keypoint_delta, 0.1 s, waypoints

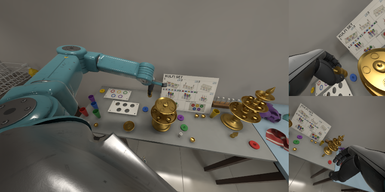R 514 279 -4, 0 100 1, 46 -1 89, 30, tips 15 25 124, 24 70 125, 6 70 125. L 36 412 441, 0 100 -1, -15 -1 -99, 20, tips 15 -28 124, 24 -63 125, 6 -64 125. Base. Head 39 46. Camera 697, 0 72 70, 100 0 0

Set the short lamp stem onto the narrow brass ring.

R501501501497500495501500503t500501499i500500500m500500500 L518491492506500514494500484t502484496i498510497m499508497 B500501500 E496500
